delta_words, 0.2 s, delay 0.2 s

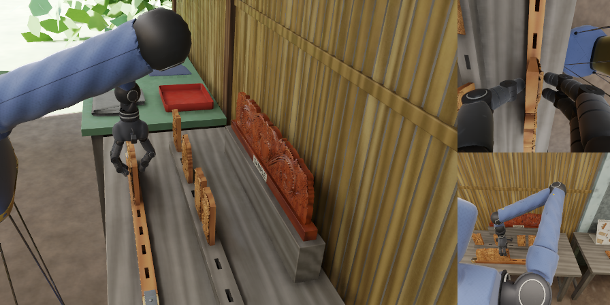R -287 729 1201, 0 100 0, -96 0 -27, 30, tips 0 -27 176, 15 26 178, -15 26 178. Base. Camera 898, 2 48 88, 100 -4 0

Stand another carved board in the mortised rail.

R right 28 up 63 near 23 open 7t500497500i500503500m500503500 B500500500
